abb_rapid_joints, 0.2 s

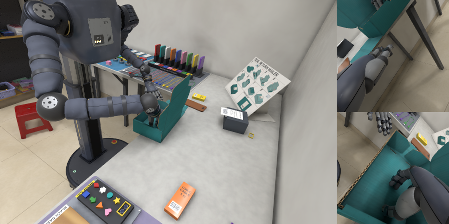R joints 44 27 -63 89 78 -65 -50, 468 -24 867, 1 0 -100, -9 100 0, 45, tips 16 15 124, 24 76 125, 6 74 125, -10 41 61, -21 40 55. L joints -52 24 6 126 53 -31 -44, 249 232 802, 18 -11 -98, -84 50 -21, 30, tips 56 -103 74, 27 -143 97, 5 -153 102, -18 -145 98, -40 -123 85. Torso joints 777. Base. Camera 818 -591 1414, -38 74 -56, 85 52 12
T_ROB_R: MoveAbsJ [44.5,27.2,-62.9,89.0,77.5,-64.9,-49.7], vmax, fine, tool0;
T_ROB_R: g_MoveTo 44.8;
T_ROB_R: Set_thumb [15.8,15.3,124.4];
T_ROB_R: Set_index [23.5,75.6,124.9];
T_ROB_R: Set_middle [6.4,74.5,124.9];
T_ROB_R: Set_ring [-9.6,41.1,61.3];
T_ROB_R: Set_little [-20.9,40.1,55.5];
T_ROB_L: MoveAbsJ [-51.6,23.6,6.1,125.8,52.8,-31.0,-43.5], vmax, fine, tool0;
T_ROB_L: g_MoveTo 29.8;
T_ROB_L: Set_thumb [55.9,-103.5,74.2];
T_ROB_L: Set_index [26.6,-143.4,96.7];
T_ROB_L: Set_middle [4.6,-153.2,102.3];
T_ROB_L: Set_ring [-17.5,-145.2,97.5];
T_ROB_L: Set_little [-40.3,-123.0,84.8];
Set_torso [777.3];
Set_base [0.0,0.0,0.0];

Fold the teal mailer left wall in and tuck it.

T_ROB_R: MoveAbsJ [43.5,27.0,-63.0,87.4,78.2,-64.1,-51.8], vmax, fine, tool0;
T_ROB_R: g_MoveTo 29.5;
T_ROB_R: Set_thumb [15.0,21.1,124.1];
T_ROB_R: Set_index [23.6,74.4,125.1];
T_ROB_R: Set_middle [6.4,74.3,125.1];
T_ROB_R: Set_ring [-10.1,41.1,61.7];
T_ROB_R: Set_little [-20.6,40.1,55.4];
T_ROB_L: MoveAbsJ [-47.4,19.8,6.4,125.6,47.8,-35.1,-39.3], vmax, fine, tool0;
T_ROB_L: g_MoveTo 29.9;
T_ROB_L: Set_thumb [55.6,-103.9,74.3];
T_ROB_L: Set_index [26.5,-143.4,96.7];
T_ROB_L: Set_middle [4.7,-153.3,102.1];
T_ROB_L: Set_ring [-17.4,-145.2,97.5];
T_ROB_L: Set_little [-40.4,-122.9,84.8];
Set_torso [776.5];
